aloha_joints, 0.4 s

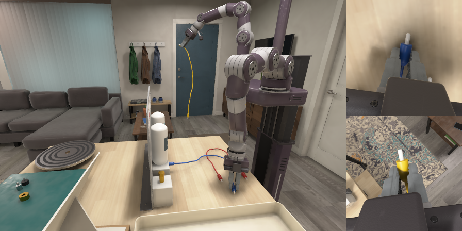R joints 43 -7 7 100 11 39 -17, 398 -464 632, 56 -35 -75, -53 -85 0, 15. L joints 32 78 9 110 18 -29 21, 312 385 18, 8 23 -97, 94 -35 0, 15. Torso joints 924. Base. Camera 632 938 540, -10 -94 -33, -99 11 -1
[0.558, 1.361, 0.152, 1.913, 0.315, -0.501, 0.367, 0.16, 0.750, -0.117, 0.120, 1.745, 0.200, 0.688, -0.301, 0.16, 0.924, 0.000, 0.000, 0.000]

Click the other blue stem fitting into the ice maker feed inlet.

[0.509, 1.208, 0.120, 2.077, 0.220, -0.445, 0.435, 0.00, 0.751, -0.121, 0.132, 1.741, 0.202, 0.686, -0.304, 0.00, 0.925, 0.000, 0.000, 0.000]
